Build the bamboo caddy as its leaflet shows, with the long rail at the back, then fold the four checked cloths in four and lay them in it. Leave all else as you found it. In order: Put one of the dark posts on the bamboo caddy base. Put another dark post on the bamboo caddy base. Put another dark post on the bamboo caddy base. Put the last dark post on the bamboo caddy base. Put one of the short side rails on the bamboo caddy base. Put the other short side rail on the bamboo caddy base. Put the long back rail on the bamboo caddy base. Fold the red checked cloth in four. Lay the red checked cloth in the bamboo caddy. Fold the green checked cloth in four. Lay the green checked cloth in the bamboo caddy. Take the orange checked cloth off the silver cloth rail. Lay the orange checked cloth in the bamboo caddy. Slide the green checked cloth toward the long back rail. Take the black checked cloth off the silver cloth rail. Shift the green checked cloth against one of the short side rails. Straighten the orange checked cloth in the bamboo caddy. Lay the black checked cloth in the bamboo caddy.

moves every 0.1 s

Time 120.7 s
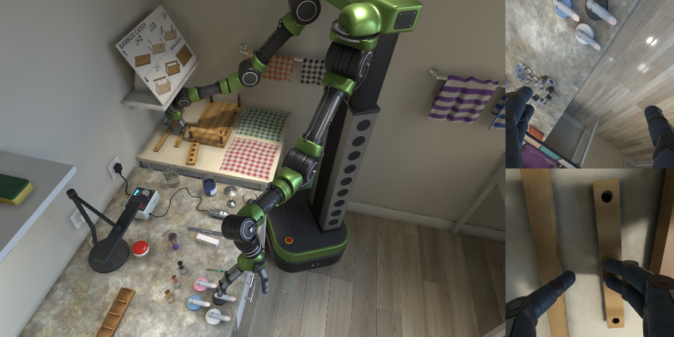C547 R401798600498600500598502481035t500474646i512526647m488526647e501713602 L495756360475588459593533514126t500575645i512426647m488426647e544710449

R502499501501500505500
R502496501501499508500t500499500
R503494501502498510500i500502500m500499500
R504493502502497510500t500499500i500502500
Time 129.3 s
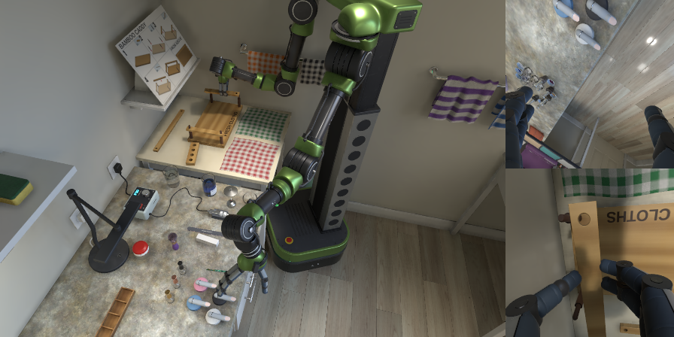C547 R467771652502599513477513404021t500482645i512519646m488520646e545731608 L495756360475588459593533514126t500575645i512426647m488426647e544709449

R510508528
R506505518497501500500
hold
R502501504
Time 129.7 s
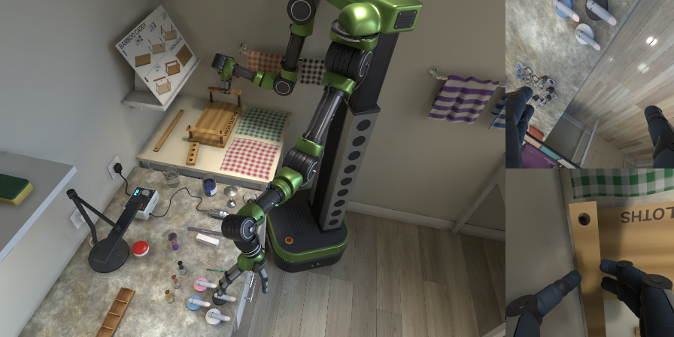C547 R469774659503600509474509404021t500482645i512519646m488520646e545731609 L495756360475588459593533514126t500575645i512426647m488426647e544709449

hold
hold
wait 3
R501500502
hold
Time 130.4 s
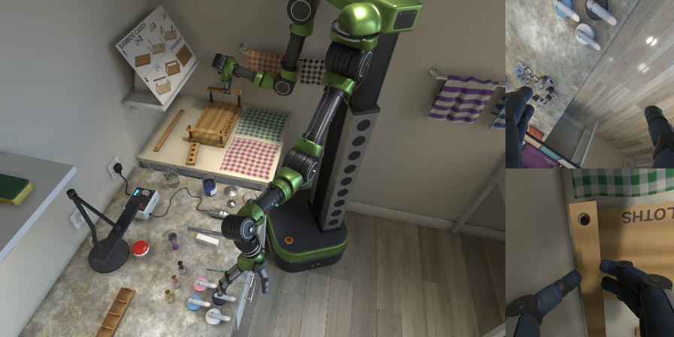C547 R470774659503600509474509404021t500482645i512519646m488520646e545731609 L495756360475588459593533514126t500575645i512426647m488426647e544709449

R500501502
R500501502
R500502502
R501503501
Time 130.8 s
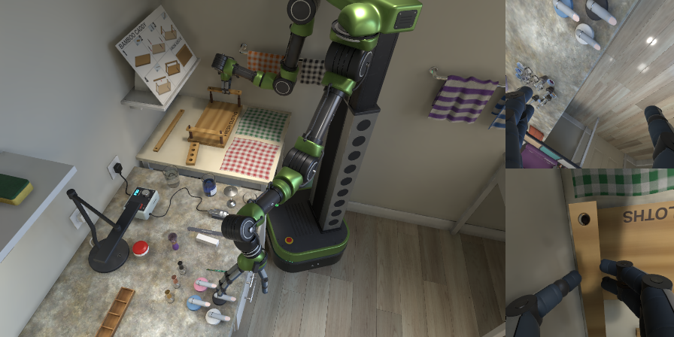C547 R469774660503600509474509404021t500482645i512519646m488520646e544731610 L495756360475588459593533514126t500575645i512426647m488426647e544709449

R501503501
R501503501
R501504501
R501504501
